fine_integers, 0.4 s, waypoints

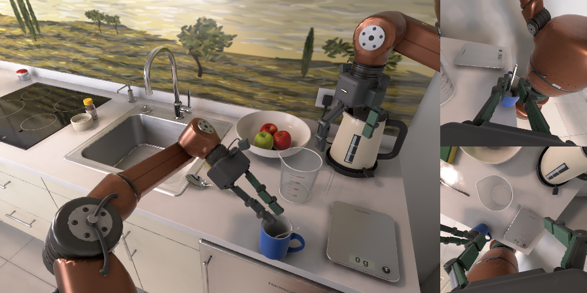R 549 -300 258, 0 0 -100, 0 -100 0, 138. L 506 -77 135, -71 -46 -53, -54 84 0, 27. Camera 138 199 665, 75 -29 -59, -37 -93 -1
54886,-29955,25804,-31410,-5,22,13800,50587,-7701,13455,6014,-20601,3386,2657

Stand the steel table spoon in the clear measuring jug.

54846,-29945,25831,-31410,-4,10,13800,53201,-5935,17694,6001,-20613,3369,3378
